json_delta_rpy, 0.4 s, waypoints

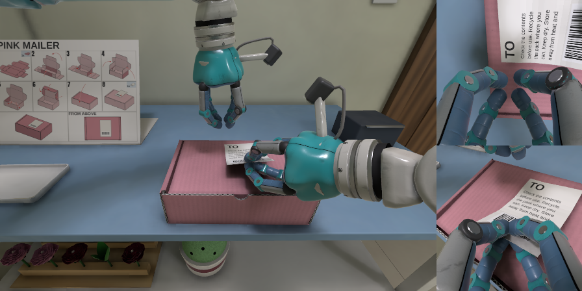R 403 -57 109, 66 62 -43, 8 -62 -78, 1, tips 0 -7 122, 7 0 122, 0 7 122, -8 0 122. L 491 -10 141, 6 -10 -99, -71 -70 3, 15, tips 0 15 122, 11 0 121, 0 -13 121, -12 0 121. Base. Head 0 32. Camera 166 0 287, 85 0 -53, 0 -100 0

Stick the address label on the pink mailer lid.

{"right": {"position": {"x": 0.0, "y": -0.3, "z": -0.7}, "rotation": {"roll": -0.1, "pitch": 0.0, "yaw": 0.0}, "grip": 0.00, "thumb": {"thumb_x": 0.0, "thumb_y": 3.2, "thumb_z": -1.8}, "index": {"index_x": -6.8, "index_y": -1.0, "index_z": -3.9}, "middle": {"middle_x": 1.0, "middle_y": -6.0, "middle_z": -3.2}, "ring": {"ring_x": 5.5, "ring_y": -1.0, "ring_z": -2.7}}, "left": {"position": {"x": -6.8, "y": -44.9, "z": -42.6}, "rotation": {"roll": 3.6, "pitch": 1.5, "yaw": 0.0}, "grip": 0.14, "thumb": {"thumb_x": 0.0, "thumb_y": 0.7, "thumb_z": 1.2}, "index": {"index_x": 5.1, "index_y": 0.0, "index_z": 2.0}, "middle": {"middle_x": 0.0, "middle_y": -2.8, "middle_z": 1.9}, "ring": {"ring_x": -4.0, "ring_y": 0.0, "ring_z": 2.0}}}
